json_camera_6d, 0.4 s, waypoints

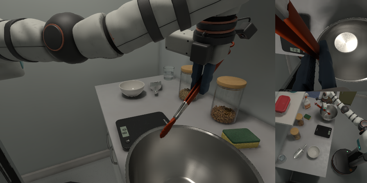R 151 -10 341, 10 79 61, 63 43 -65, 11. Camera 390, -3 -91 -42
{"arm": {"position": [0.151, -0.010, 0.341], "rotation": [0.772, -0.449, 0.450, 0.628, 0.425, -0.652], "gripper": 0.011}}

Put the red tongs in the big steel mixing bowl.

{"arm": {"position": [0.152, 0.085, 0.353], "rotation": [0.428, -0.446, 0.786, 0.901, 0.139, -0.412], "gripper": 0.000}}
